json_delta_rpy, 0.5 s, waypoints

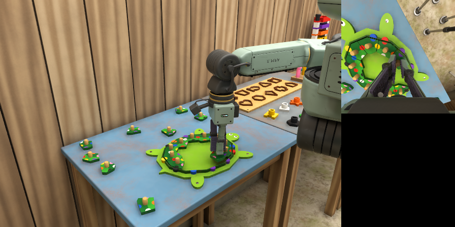R 516 -4 56, 0 0 -100, -83 56 0, 11. Base. Camera 28 551 497, 72 -56 -41, -63 -78 -3

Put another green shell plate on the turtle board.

{"arm": {"position": {"x": -0.2, "y": -0.2, "z": -12.2}, "rotation": {"roll": 0.0, "pitch": 0.0, "yaw": -2.5}, "grip": 0.06}, "base": {"forward": 0.2, "left": 0.1, "turn_left": 0.0}}
